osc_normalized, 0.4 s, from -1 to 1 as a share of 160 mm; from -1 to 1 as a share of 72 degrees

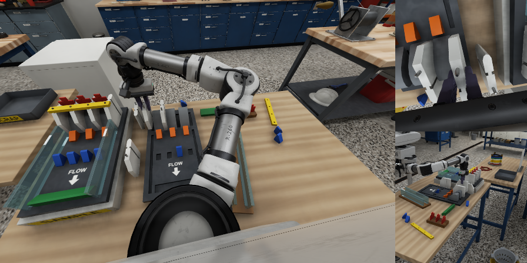R 716 129 124, 0 0 -100, 0 100 0, 16. Base. Head -10 52. Camera 245 -13 508, 61 -11 -78, -18 -98 0

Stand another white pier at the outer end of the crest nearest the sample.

[0.002, 0.003, -0.059, 0.000, 0.000, 0.000, 1.00, 0.000, 0.000, 0.000, 0.000, 0.000]
